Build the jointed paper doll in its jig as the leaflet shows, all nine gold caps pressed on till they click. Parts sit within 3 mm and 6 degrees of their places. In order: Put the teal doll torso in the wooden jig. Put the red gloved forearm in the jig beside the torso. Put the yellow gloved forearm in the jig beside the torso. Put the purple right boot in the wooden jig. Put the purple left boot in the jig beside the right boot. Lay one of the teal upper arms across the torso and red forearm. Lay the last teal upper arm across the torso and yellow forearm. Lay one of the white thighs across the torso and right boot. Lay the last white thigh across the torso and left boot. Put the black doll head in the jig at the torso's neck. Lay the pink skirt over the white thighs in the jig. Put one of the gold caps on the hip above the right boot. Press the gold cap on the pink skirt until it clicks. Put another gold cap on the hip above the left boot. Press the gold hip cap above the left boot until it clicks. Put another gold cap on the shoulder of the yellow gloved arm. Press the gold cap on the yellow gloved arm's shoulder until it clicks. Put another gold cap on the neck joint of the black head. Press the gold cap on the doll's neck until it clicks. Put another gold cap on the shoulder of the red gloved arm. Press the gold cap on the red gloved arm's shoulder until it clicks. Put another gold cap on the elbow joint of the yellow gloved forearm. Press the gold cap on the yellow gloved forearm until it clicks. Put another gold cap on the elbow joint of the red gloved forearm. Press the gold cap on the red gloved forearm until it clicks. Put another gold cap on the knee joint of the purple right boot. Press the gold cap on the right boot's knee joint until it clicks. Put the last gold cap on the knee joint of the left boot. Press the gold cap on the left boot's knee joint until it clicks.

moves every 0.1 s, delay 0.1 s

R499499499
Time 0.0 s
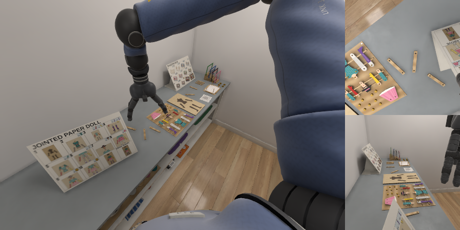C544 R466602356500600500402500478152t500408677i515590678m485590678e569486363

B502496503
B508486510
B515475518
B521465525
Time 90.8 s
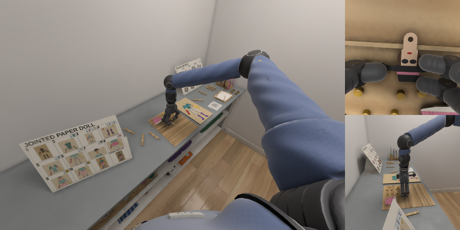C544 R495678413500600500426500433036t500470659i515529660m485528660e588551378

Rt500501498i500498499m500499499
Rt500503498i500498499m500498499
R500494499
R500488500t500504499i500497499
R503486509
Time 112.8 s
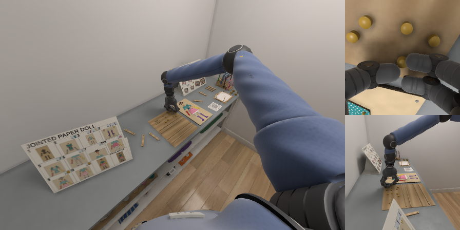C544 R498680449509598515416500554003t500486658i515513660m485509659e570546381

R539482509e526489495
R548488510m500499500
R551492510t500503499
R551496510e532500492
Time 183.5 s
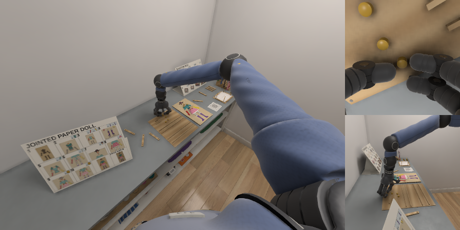C544 R476681437498598517401500487016t500480659i515519661m485518660e568555382

Rm500501500
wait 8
R499494498
R499490498
R500488499
R500490499
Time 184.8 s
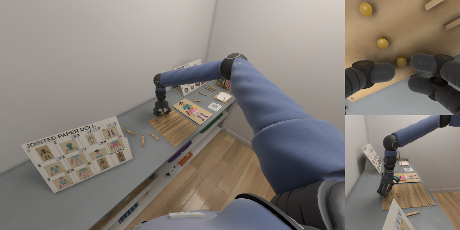C544 R476679437498598517401500487017t500479659i515519661m485518660e569554382

R500494499
R500499499
R500501499
R500501499
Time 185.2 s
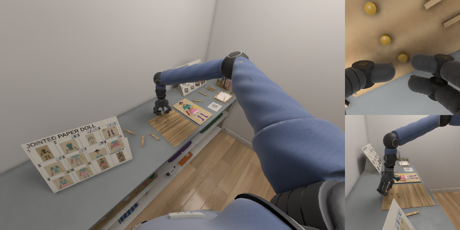C544 R476677437498598517401500487017t500479659i515519661m485518660e569553382

hold
hold
hold
R499502500
R499505501
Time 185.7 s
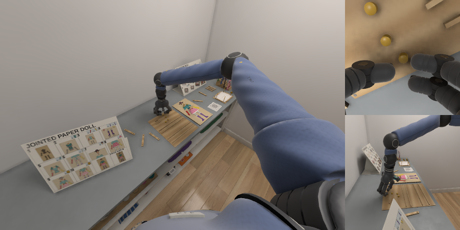C544 R476678437498598517401500487017t500479659i515519661m485518660e569554382

R499507500
R499506499
R500503498
hold
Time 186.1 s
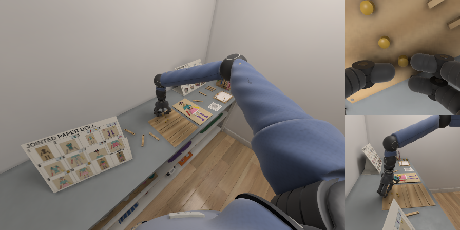C544 R476681438498599517401500487017t500479659i515519661m485518660e569556382

hold
hold
Rt500506500i500494500m500495500
hold
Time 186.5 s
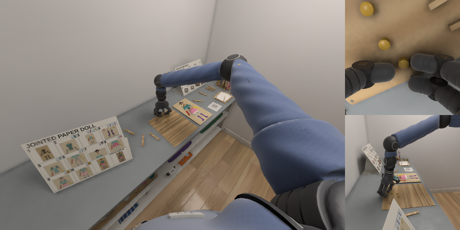C544 R476681437498598517401500487016t500480659i515519660m485518660e569556382

Rm500495500
Rt500504500i500494500m500495500
Rt500503500i500494500m500495500
Rt500499499i500499499m500495500
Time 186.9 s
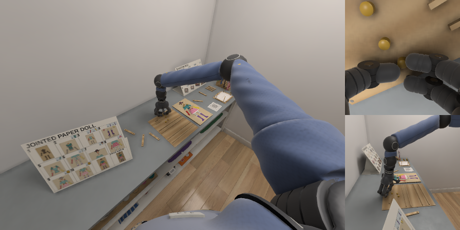C544 R476681437498598517401500487004t500486660i515513661m485512660e569556382

R499499499t500501498i500498498m500500499
Rt500503497i500497498m500500499
R499497499
R499493499
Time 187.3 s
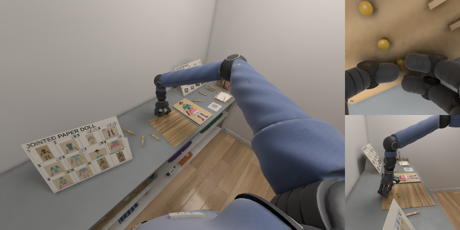C544 R476681437498598517401500487003t500485659i515512661m485510659e569556382

R504488501
R513484505
R526483511e520490497
R539486518e528490495
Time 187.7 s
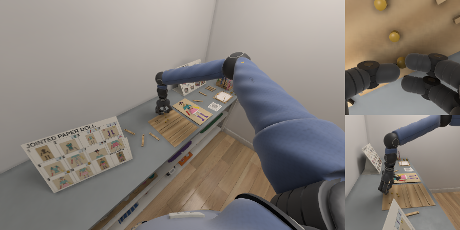C544 R480676439498598517401500487003t500485659i515512661m485510659e572554381

R547489522e531493494
R550492523
R549493523
R549497522
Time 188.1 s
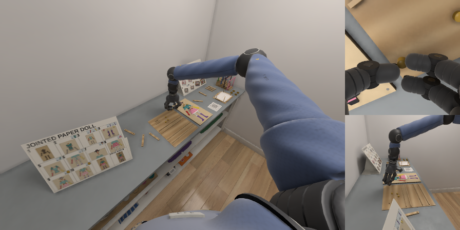C544 R500673449497598517401500487003t500485659i515512661m485510659e585550379

R549497523e524500493
R549498523e522499493
R549499523e518501494
R550502522
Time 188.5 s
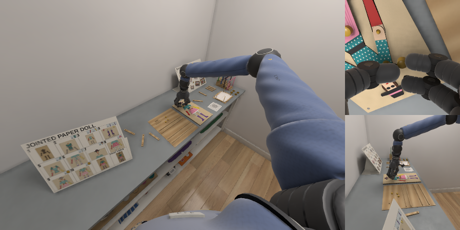C544 R522672459497599517401500487003t500485659i515512661m485510659e596549375

R547503521
R543505519
R533507515
R520507509
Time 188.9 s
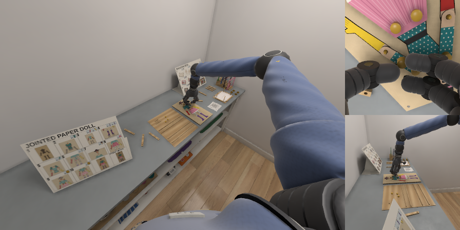C544 R542674468497599517401500487003t500485659i515512661m485510659e604550372

R510505504
hold
hold
hold
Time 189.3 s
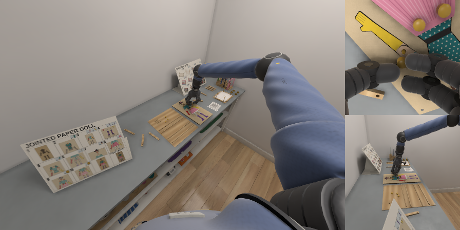C544 R546677470497598517401500487003t500485659i515512661m485510659e605552372

R500499497
R500499495
R499499494t500503499i500496498e499499501
R499498493e498500500
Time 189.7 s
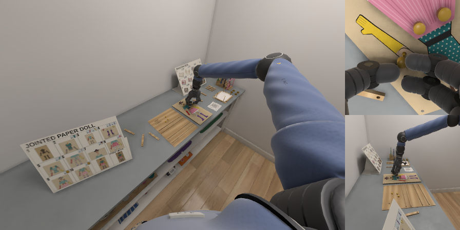C544 R546678469498598517401500487003t500485659i515512661m485510659e606552371

R499499494
hold
R499497500
R499501498
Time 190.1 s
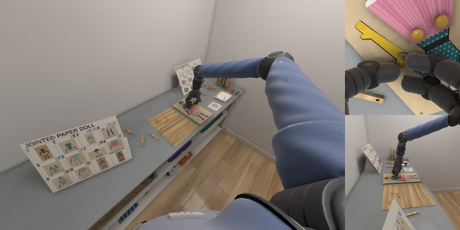C544 R546676468498598518401500487003t500485659i515512661m485510659e607550371

R499501498
R499500499
hold
hold
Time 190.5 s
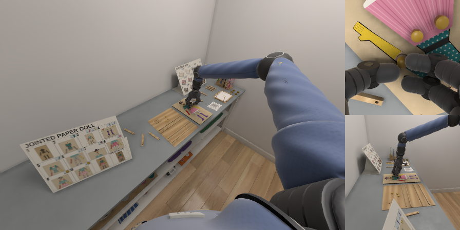C544 R546678468498598517401500487003t500485659i515512661m485510659e607551371

hold
Rt500501499i500498499
Rt500500499i500499500
Rt500498500i500502500m500502500
Rt500497500i500503500m500503500
Rt500496500i500505500m500505500
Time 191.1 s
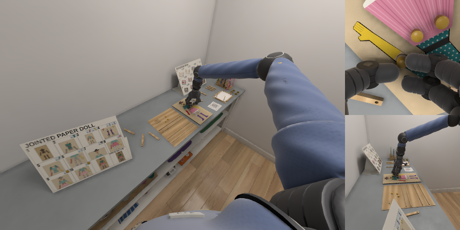C544 R546678468498598517401500487005t500484659i515513661m485510659e607551371

Rt500496500i500506500m500507501
hold
Ri500502499
Rm500502500
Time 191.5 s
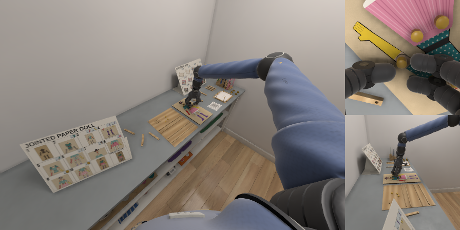C544 R546678468498598517401500487016t500480659i515519661m485517660e607551371

hold
R500497499
R500494499
R499492499
R499492499
R501493501
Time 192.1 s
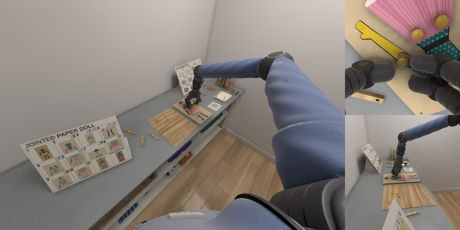C544 R546676468498598517401500487017t500480659i515519660m485518660e607550371

R504496503
R506498505
R506499506
R505499505
